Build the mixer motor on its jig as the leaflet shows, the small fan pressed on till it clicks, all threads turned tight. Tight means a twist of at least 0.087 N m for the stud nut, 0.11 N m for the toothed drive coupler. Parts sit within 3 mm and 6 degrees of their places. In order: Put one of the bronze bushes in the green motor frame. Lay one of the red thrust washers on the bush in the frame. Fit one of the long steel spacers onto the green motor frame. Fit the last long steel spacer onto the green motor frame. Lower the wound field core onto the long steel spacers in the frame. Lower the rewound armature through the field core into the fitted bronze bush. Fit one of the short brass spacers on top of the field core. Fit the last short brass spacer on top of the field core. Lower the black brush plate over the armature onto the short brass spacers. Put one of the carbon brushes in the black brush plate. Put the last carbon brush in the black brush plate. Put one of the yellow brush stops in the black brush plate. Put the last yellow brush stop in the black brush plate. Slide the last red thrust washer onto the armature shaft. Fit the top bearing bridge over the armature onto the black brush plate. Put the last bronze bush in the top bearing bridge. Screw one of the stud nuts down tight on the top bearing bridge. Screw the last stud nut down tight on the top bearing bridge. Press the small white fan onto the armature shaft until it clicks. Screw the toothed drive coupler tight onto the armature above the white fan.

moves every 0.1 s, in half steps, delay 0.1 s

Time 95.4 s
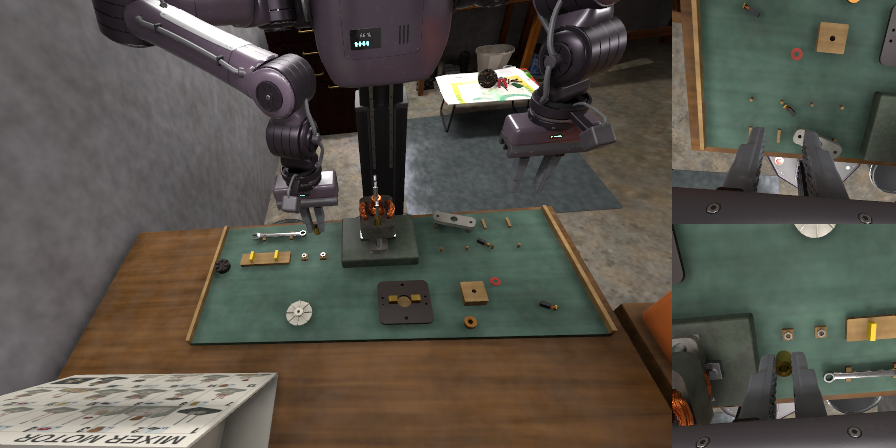C547 R479617364500600500400500503012e420520399 L569599355500600500400500503030e621505403

R567436543e544442495
R567438545e546442499
R565438545e546450499
R565440543e550448505
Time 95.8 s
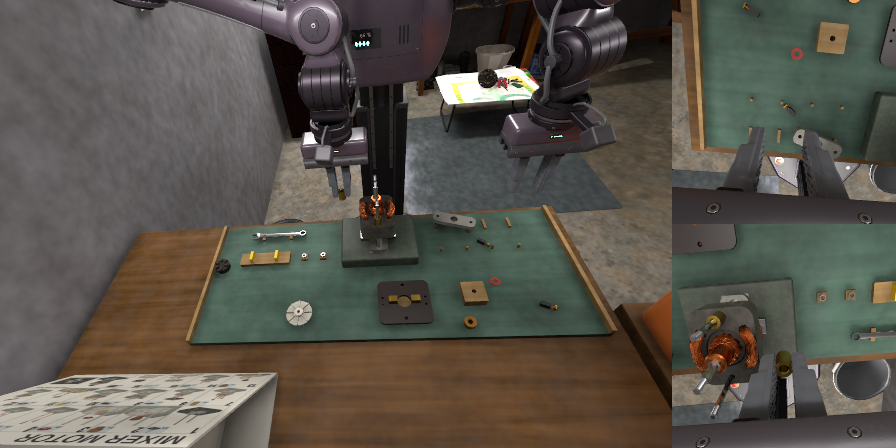C547 R492604372500600500400500503012e428510399 L569599355500600500400500503030e621505403

R561458541e550458503
R552480537
R532508522
R510528508
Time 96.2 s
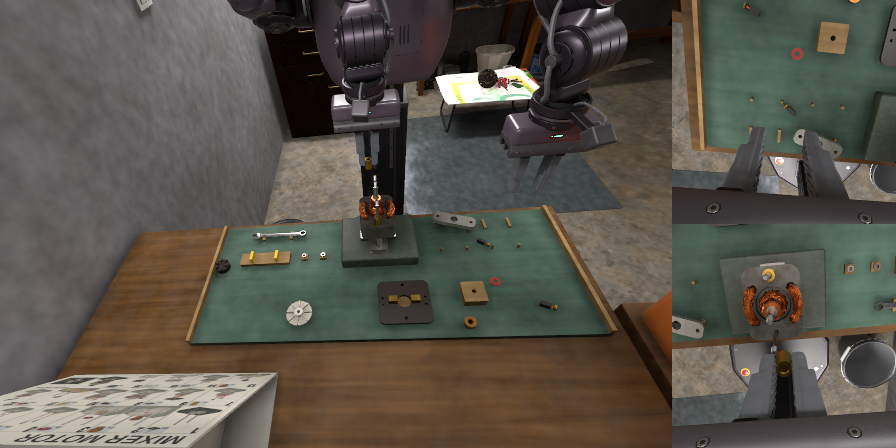C547 R506595381500600500400500503012e438501399 L569599356500600500400500503030e621505403

R498522502
hold
R498498504
hold
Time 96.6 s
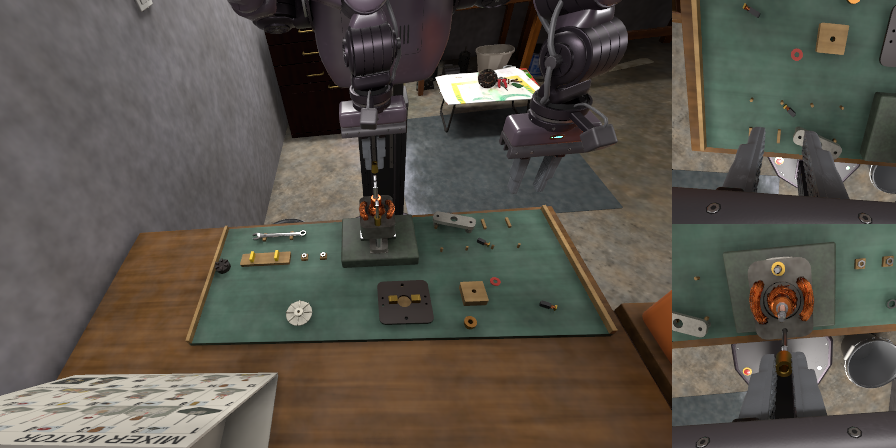C547 R508599381500600500400500503012e439503397 L569599355500600500400500503030e621505403

hold
hold
R496500500
hold
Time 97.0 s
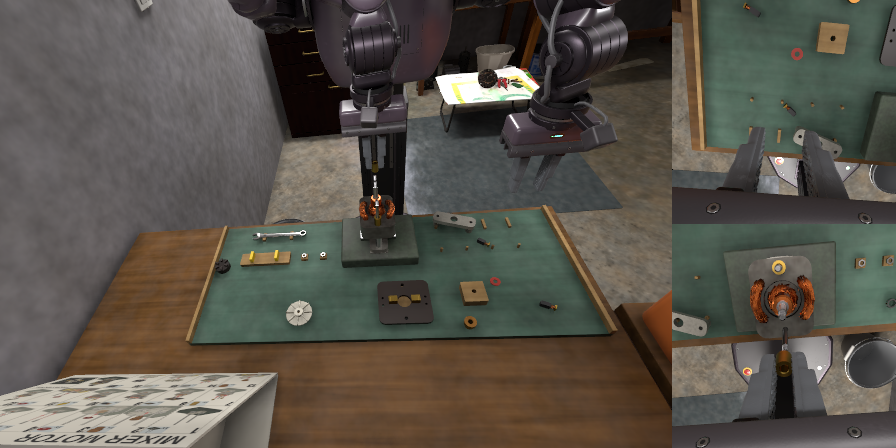C547 R508599381500600500400500503012e439503397 L569599355500600500400500503030e621505403

hold
hold
R498508504
R498518504
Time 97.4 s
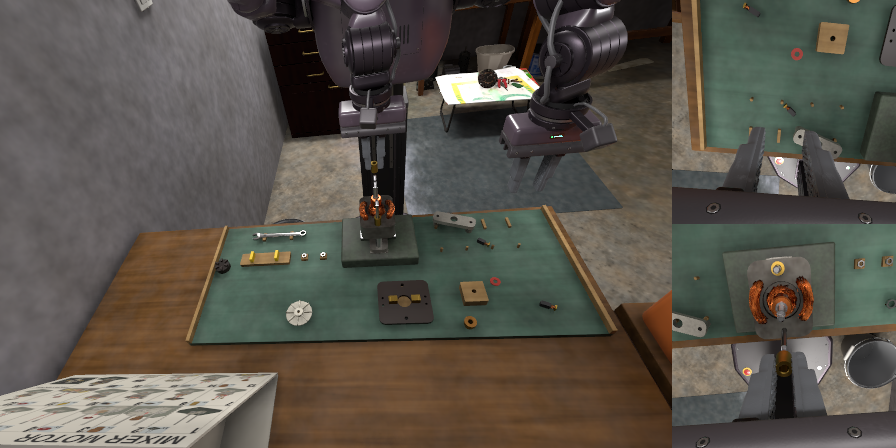C547 R508600381500600500400500503012e439504396 L569599355500600500400500503030e621505403

R498522504
R498522502
R498520502
R498514502
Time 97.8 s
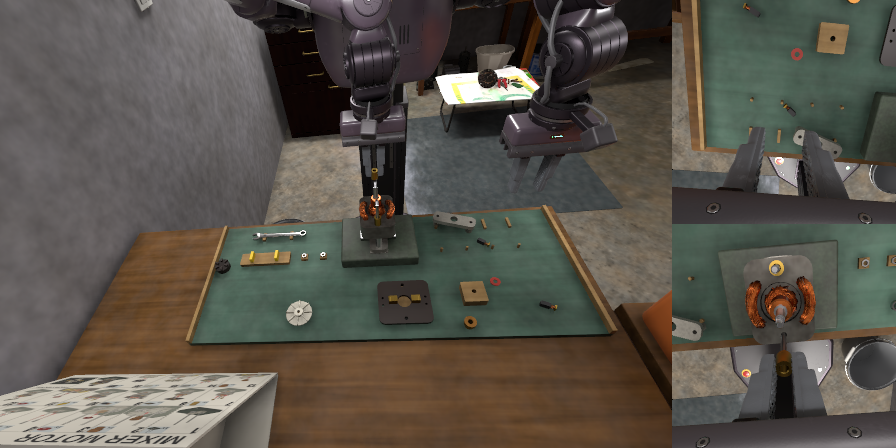C547 R508605381500600500400500503012e440506395 L569599355500600500400500503030e621505403

R500506502
hold
hold
hold
R498520502
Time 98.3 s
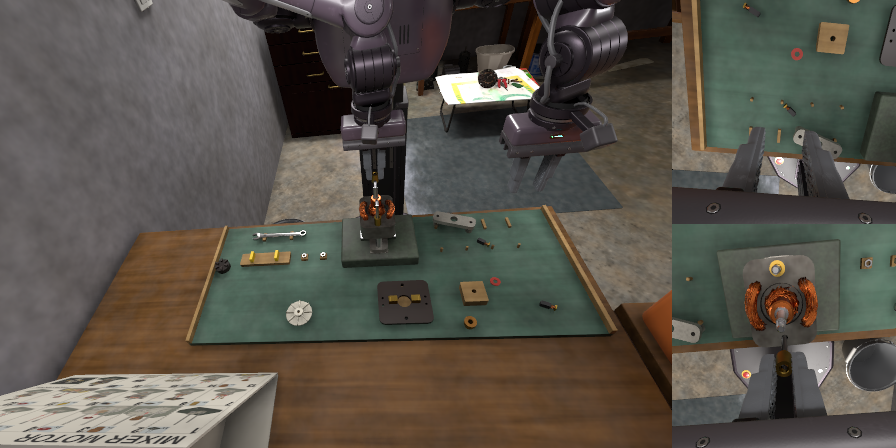C547 R508606381500600500400500503012e440507394 L569599355500600500400500503030e621505403

R498540502
R498548502500502500500
R498544502e510520488
R498534502
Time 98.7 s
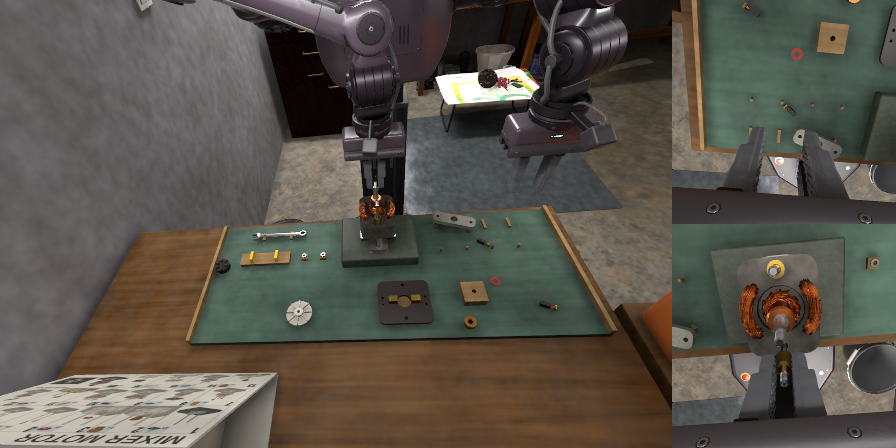C547 R508615381500600500400500504012e442512391 L569599355500600500400500503030e621505403

R498522502
hold
R498502502
hold
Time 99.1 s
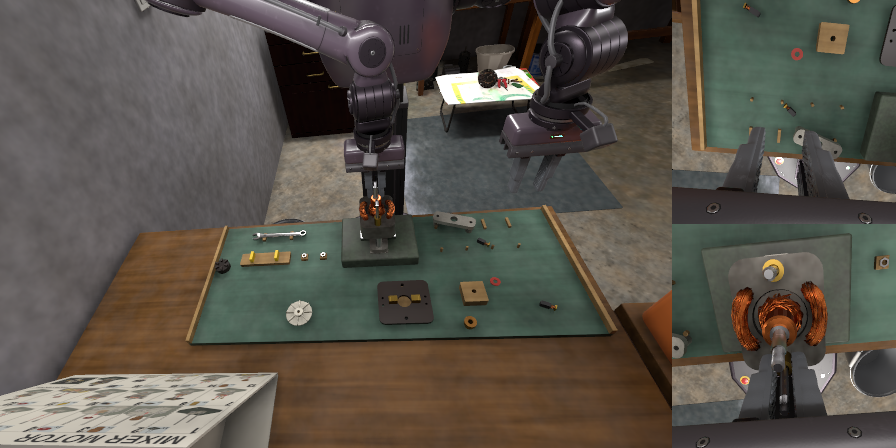C547 R508619381500600500400500504012e443514390 L569599355500600500400500503030e621505404

hold
R498500504500500500510
hold
hold
R498500502
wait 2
